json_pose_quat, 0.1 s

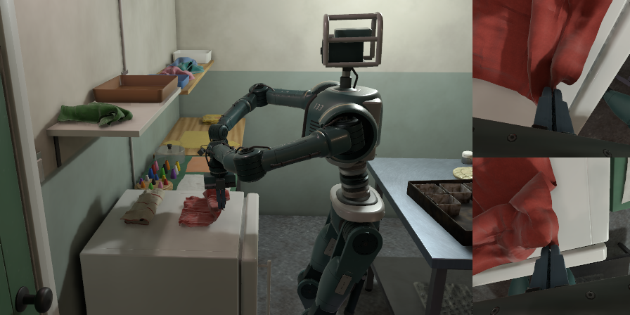R 450 -139 90, -14 0 -99, 0 -100 0, 1. L 450 54 77, -5 0 -100, -99 -16 5, 2. Base. Camera 291 1581 773, 6 -95 -32, -100 -7 0
{"right": {"position": [0.450, -0.139, 0.090], "rotation": [0.001, 0.997, 0.001, -0.071], "gripper": 0.001}, "left": {"position": [0.450, 0.054, 0.077], "rotation": [0.018, 0.761, -0.648, -0.020], "gripper": 0.002}, "base": [0.000, 0.000, 0.000]}

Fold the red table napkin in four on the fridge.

{"right": {"position": [0.463, -0.138, 0.090], "rotation": [0.006, 0.996, -0.060, -0.070], "gripper": 0.000}, "left": {"position": [0.463, 0.055, 0.085], "rotation": [0.015, 0.797, -0.604, -0.018], "gripper": 0.000}}
